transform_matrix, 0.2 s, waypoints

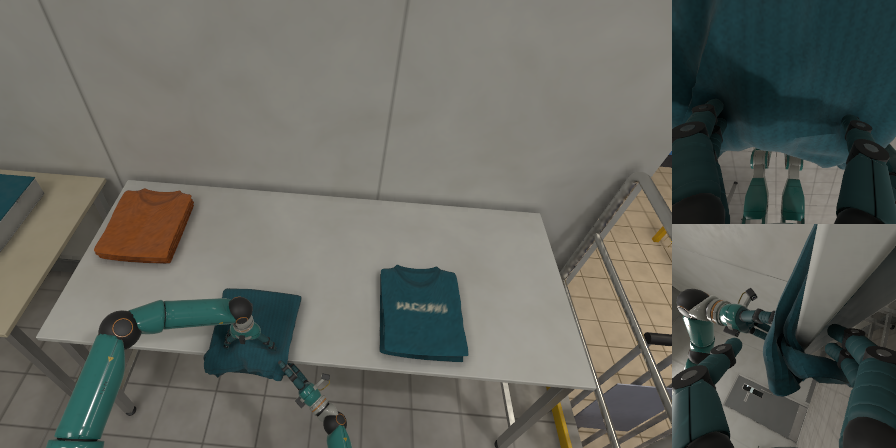R 518 -130 6, 59 76 29, 42 2 -91, 95, tips 0 -57 146, 12 55 147, -12 55 147. L 561 -12 27, 5 0 -100, 0 -100 0, 126, tips 0 75 145, 12 -74 146, -12 -74 147. Base. Camera -55 -301 1332, 67 4 -74, 10 -99 4
right matrix: 0.692 0.423 0.585 0.518 -0.652 0.019 0.758 -0.130 0.309 -0.906 0.289 0.006; gripper: 0.095; thumb: 0.000 -0.057 0.146; index: 0.012 0.055 0.147; middle: -0.012 0.055 0.147
left matrix: 0.999 0.004 0.052 0.561 0.005 -1.000 -0.002 -0.012 0.052 0.002 -0.999 0.027; gripper: 0.126; thumb: 0.000 0.075 0.145; index: 0.012 -0.074 0.146; middle: -0.012 -0.074 0.147
base: 0.000 0.000 0.000

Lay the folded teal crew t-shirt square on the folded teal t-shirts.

right matrix: 0.693 0.422 0.585 0.518 -0.651 0.018 0.759 -0.124 0.309 -0.907 0.287 0.006; index: 0.012 0.056 0.147; middle: -0.012 0.056 0.147
left matrix: 0.999 0.005 0.051 0.561 0.005 -1.000 -0.005 -0.012 0.051 0.005 -0.999 0.026; thumb: 0.000 0.075 0.146; index: 0.012 -0.074 0.147
